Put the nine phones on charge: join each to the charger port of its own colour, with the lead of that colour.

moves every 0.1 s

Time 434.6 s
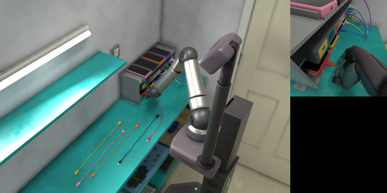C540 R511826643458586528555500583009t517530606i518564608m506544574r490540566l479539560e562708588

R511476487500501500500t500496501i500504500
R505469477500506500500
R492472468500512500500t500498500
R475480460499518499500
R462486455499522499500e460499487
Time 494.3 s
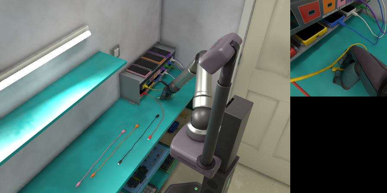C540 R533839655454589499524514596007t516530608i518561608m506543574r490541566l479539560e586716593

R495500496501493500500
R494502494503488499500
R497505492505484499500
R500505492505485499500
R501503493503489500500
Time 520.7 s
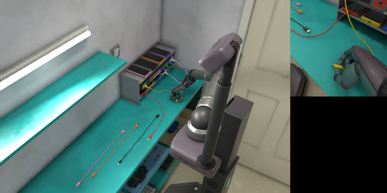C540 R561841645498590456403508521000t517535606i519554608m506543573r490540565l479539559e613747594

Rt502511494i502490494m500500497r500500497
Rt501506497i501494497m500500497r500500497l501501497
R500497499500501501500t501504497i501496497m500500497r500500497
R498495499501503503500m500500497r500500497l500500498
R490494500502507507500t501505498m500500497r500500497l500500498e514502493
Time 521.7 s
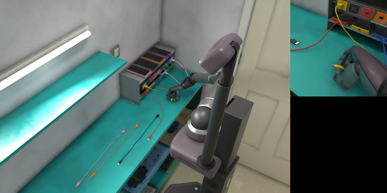C540 R550839646475589463409491540000t517535606i519554608m506544564r491541557l479541552e620749590

R472498496505520510500
R473497494505520509500
R473498491505521507500m500501499r500502499
R473498489505521507500
R474498487505522506500
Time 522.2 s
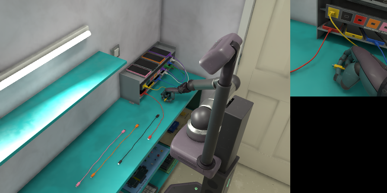C540 R538838645456587479425478562000t517535606i519554608m506545563r490543556l478542551e629752584

R475498488505522505500
R477498492504522503500
R478498496503522502500
R480499502502523501500
R479499506501525500500
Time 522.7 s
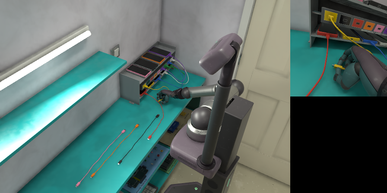C540 R529838643449586498448471580000t517535606i519554608m506545563r490543556l478542551e634758580

R479499510500526500500
R478500511499526499500
R480500511498524499500
R483501510498522499500t501507497i501493496
R490502507496518499500t501506497i501494496
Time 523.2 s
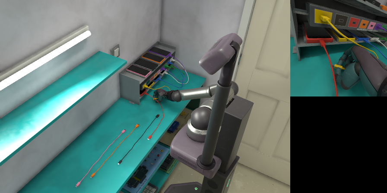C540 R521838648451586513478473594000t517535606i519554608m506545563r490543556l478542551e627763585

R496502505494514499500
R503502504491509498500
R507503504489505498500
R510504505488503498500
R510503504488502498500e488468507
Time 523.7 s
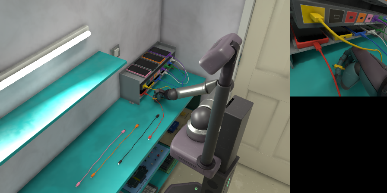C540 R521840650455589509490485598000t517535606i519554608m506545563r490543556l478542551e621757590

R508501503491502499500e490475505
Re494485503
hold
hold
hold
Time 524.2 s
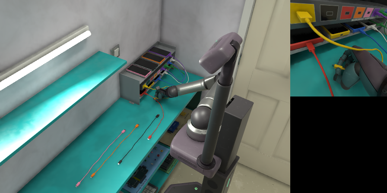C540 R523840651455589503492493599000t517535606i519554608m506545563r490543556l478542551e619750591

R500500499
R500500499499500500500t501503499i501497499
Rt500501500i500499500
R501499497498499500500t500498500i500502500
R501499496497498499500t500495500i499504499
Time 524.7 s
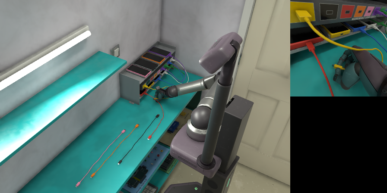C540 R523841651455589501491494599002t518534606i519555608m506545563r490543556l478542551e618750591

R501499494496498499500t499490501i498513499m500499503r500499502l500499501
R500500494495497499500t500492501m500499506r500496504l500498504
Rt500498500i499507500r500499505l500499503
R501500497497498500500m500500506r500499503l501499505
Rt500501499m500500505r500501504
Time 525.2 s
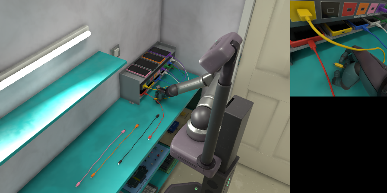C540 R523841649456590495488500599014t518527607i517567608m506544570r490541561l478540556e615744592

Rm500499505l501499504
Rr500500503l500500502
Rl500500502
Rr500500502
Rr500499501
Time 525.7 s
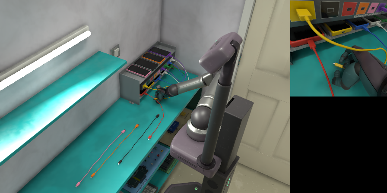C540 R524841649456590494488500599013t518527606i517567608m506543574r490541565l479539560e615743592

Rr500499501
hold
hold
hold
hold
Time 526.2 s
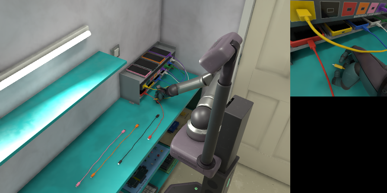C540 R524841649456590494488500599013t518527606i517567608m506543574r490540566l479539560e615743592

hold
hold
hold
hold
hold
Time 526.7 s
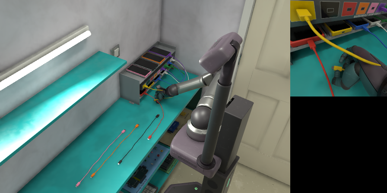C540 R524841649456590494488500599013t518527606i517567608m506543574r490540566l479539560e615743592

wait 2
Rt500501500i500499500
R501500498501496500500t500502500i500498500
R502500497501492500500t500505498i501495498m500500498r500500498l500500498
R502501496500489500500t500502500i500498500m500501500r499500500l500500499
R502502496500488500500t500506498i501494498m500500498r500500498l500500498
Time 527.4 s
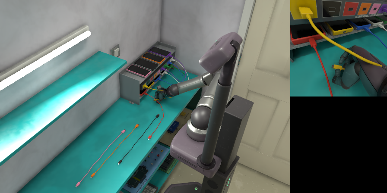C540 R524841649457590492482500598008t518531605i518564607m506543573r490540565l478539559e614741592

R502501497500491500500t501510497i502490496m500500497r500500497l501500497
R502501498t501511496i502489495
Rt500507498i501494498m500500497r500500497l501501498
Rt499503499i500496499m500500497r500500497l501501498
Rt500507497i501493497m500500497l500501498
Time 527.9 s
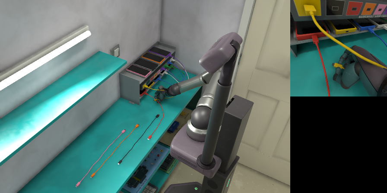C540 R524841648457590489474500597001t518536605i518560606m507543569r490540561l479540555e613739593

R500500499t501509495i502490495m500500497r500501497l500500498
R500496499t501511495i502488495m500500497l500500498
R500492499t501512495m500500497r500501498l500501498
R500487499t500510495i502490495m500501498r500501498l500501498
R500484498t500506497i501494497m500501498
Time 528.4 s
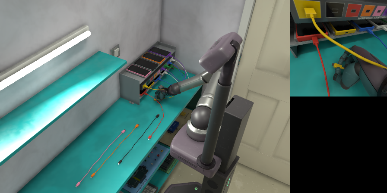C540 R524840648457590489474500597001t518536606i518559607m507544564r490541557l478541552e612737592

R500487498t500504498i501495498r499501499l500501499
Ri501495497m500501499r499501499
Rr500502499
Rt500506498i501494497
hold
